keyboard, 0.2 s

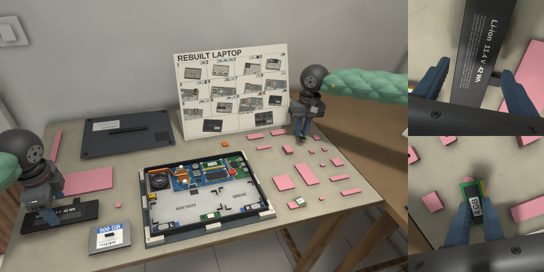R 362 617 722, 1 99 -13, -100 0 -6, 17. L -374 581 375, 0 100 0, -25 0 97, 69. Camera 635, 1 66 75, 100 -1 0

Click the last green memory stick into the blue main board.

R> a6 r23 s4 q7 x8
